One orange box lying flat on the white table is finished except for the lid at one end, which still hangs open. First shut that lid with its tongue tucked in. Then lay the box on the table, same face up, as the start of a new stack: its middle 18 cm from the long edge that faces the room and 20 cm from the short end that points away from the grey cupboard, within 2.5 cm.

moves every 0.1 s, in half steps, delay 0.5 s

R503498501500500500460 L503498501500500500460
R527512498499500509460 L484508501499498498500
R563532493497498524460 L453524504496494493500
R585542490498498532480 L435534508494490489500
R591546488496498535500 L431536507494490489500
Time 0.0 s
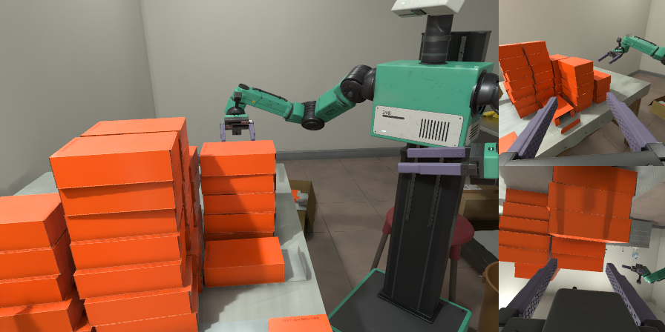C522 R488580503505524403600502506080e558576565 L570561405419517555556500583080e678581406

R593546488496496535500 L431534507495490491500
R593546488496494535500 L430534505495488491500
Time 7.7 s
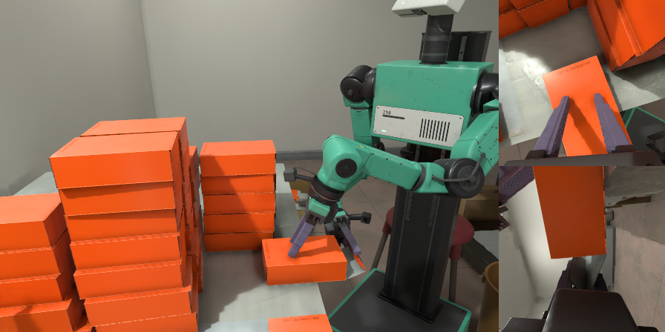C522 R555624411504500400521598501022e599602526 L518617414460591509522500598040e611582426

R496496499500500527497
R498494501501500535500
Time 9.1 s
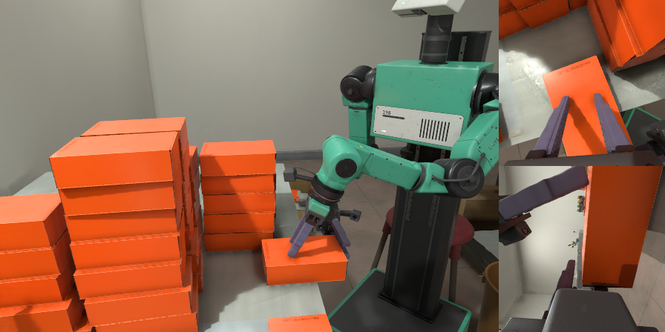C522 R548618411504500400501600500022e594603526 L518617414460591509522500598040e611582426

hold
R503504510500500500540
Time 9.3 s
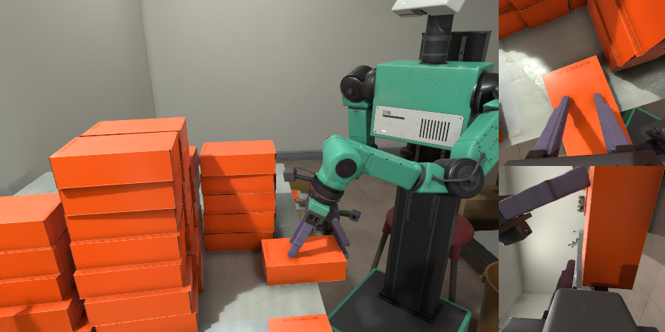C522 R548618411504500400500600500022e594603526 L518617414460591509522500598040e611582426

R507512521500502500540
R506518525500508500540
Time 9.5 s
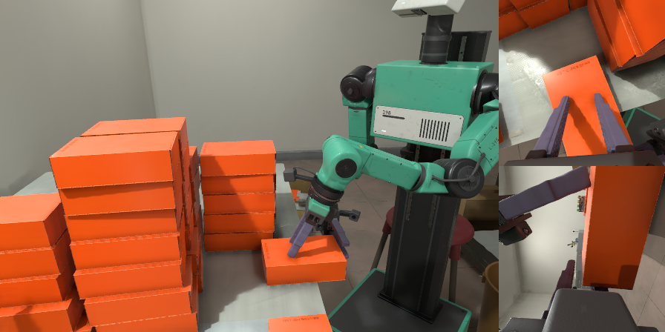C522 R548618411504500400500600500022e594603526 L518617414460591509522500598040e611582426

R503518522500516500525
R500520521500520500500
R498518521498520501500
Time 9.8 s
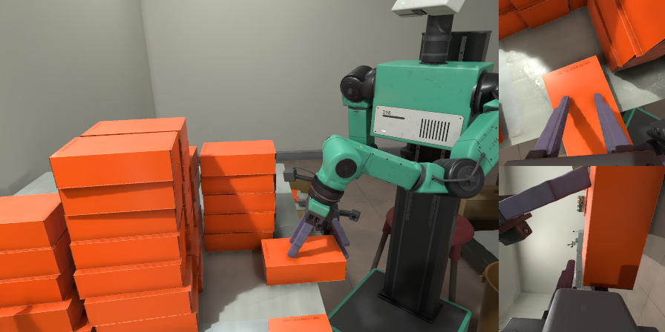C522 R548618411504500400500600500022e594603526 L518617414460591509522500598040e611582426

R490510516498518501500
R484504509500516500500
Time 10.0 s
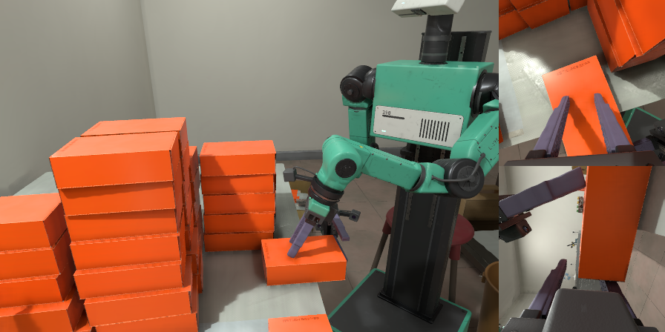C522 R548620414502500400500600500062e595603528 L518617414460591509522500598040e611582426

R478500505499510498500e509498489
R474500504
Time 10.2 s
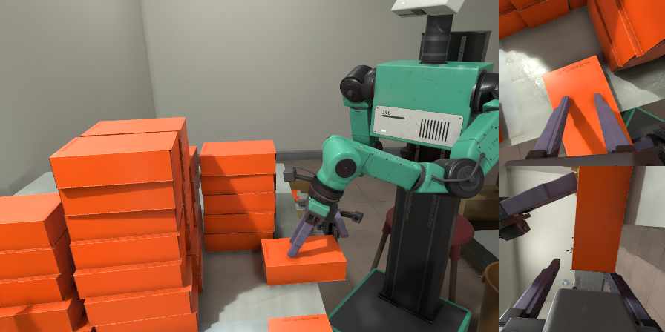C522 R548622416495500400500600500074e599602529 L518617414460591509522500598040e611582426

R471500503
R473498502
